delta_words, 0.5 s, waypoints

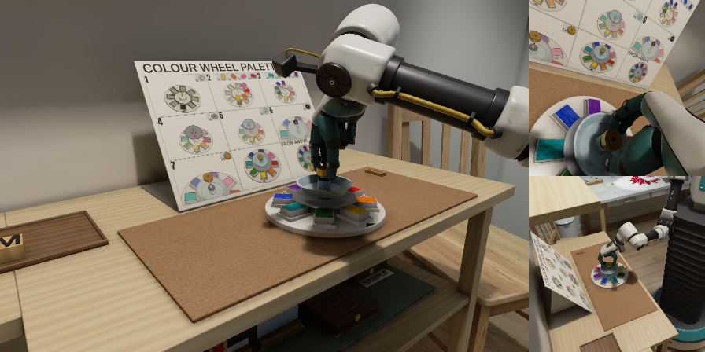R 103 167 601, 1 100 0, -11 0 99, 33, tips 14 22 125, 24 70 125, 6 70 125, -10 42 58, -21 41 53. Base. Camera 256, 0 29 96, 100 1 0

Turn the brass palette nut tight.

R left 1 away 1 ccw 60 close 1t500501499i500501500m500501501r500499506l500499505 B500500500
